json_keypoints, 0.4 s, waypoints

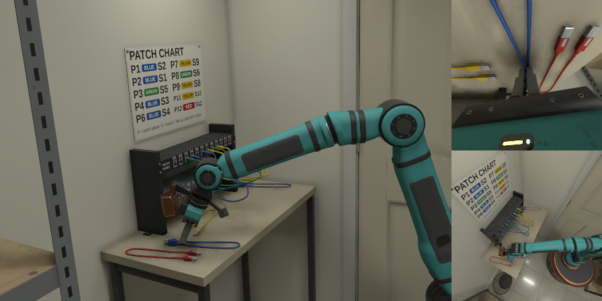R 744 442 24, 35 23 -91, -55 83 0, 4. Camera -175 1374 599, 60 -76 -23, -79 -61 -6
{"arm": {"points": [702.1, 414.5, 133.0, 750.7, 432.4, 24.1, 737.5, 452.3, 24.1]}}

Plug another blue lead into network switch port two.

{"arm": {"points": [702.3, 414.9, 129.2, 749.7, 434.6, 20.2, 738.7, 451.2, 20.3]}}
